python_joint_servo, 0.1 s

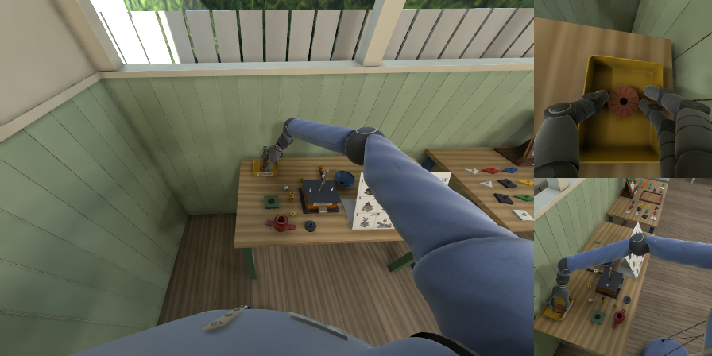R joints 77 6 -104 43 -48 24 124, 984 120 799, 1 50 -86, 98 16 10, 56, tips 0 -36 179, 15 44 178, -15 40 187. Torso joints 800. Base. Camera 138 6 1614, 67 7 -74, 11 -99 0
arm.servo_j([1.339, 0.097, -1.824, 0.756, -0.845, 0.422, 2.158])
arm.gripper.move(0.056)
arm.move_thumb(0.000, -0.036, 0.179)
arm.move_index(0.015, 0.044, 0.178)
arm.move_middle(-0.015, 0.040, 0.187)
torso.move(0.800)
base.move(0.000, 0.000, 0.000)

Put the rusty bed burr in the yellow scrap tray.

arm.servo_j([1.381, 0.122, -1.827, 0.820, -0.856, 0.422, 2.200])
arm.gripper.move(0.069)
arm.move_thumb(0.000, -0.045, 0.177)
arm.move_index(0.015, 0.055, 0.178)
arm.move_middle(-0.015, 0.045, 0.181)
base.move(0.000, 0.000, 0.001)
